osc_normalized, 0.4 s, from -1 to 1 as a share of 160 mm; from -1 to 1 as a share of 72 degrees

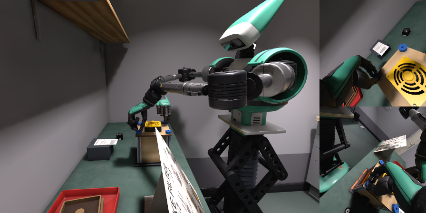R 373 -110 191, -2 -2 -100, -18 98 -2, 7, tips 15 36 124, 23 59 125, 6 58 125, -10 40 65, -21 39 60. L 518 28 188, 0 0 -100, -96 28 0, 7, tips 16 -35 125, 24 -58 125, 6 -57 124, -10 -40 66, -22 -39 59. Base. Camera 479 788 450, -8 -98 -21, -100 8 0

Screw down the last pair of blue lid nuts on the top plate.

[0.004, 0.000, 0.011, 0.009, 0.007, 0.532, 0.82, 0.000, 0.000, 0.000, 0.000, 0.000, 0.000, 0.000, 0.000, 0.000, 0.000, 0.000, 0.000, 0.000, 0.000, 0.000, -0.001, 0.004, 0.004, -0.003, 0.000, -0.530, 0.81, 0.000, 0.000, 0.000, 0.000, 0.000, 0.000, -0.001, -0.005, 0.007, 0.000, 0.000, 0.000, 0.000, 0.000, 0.000, 0.000, 0.000, 0.000]
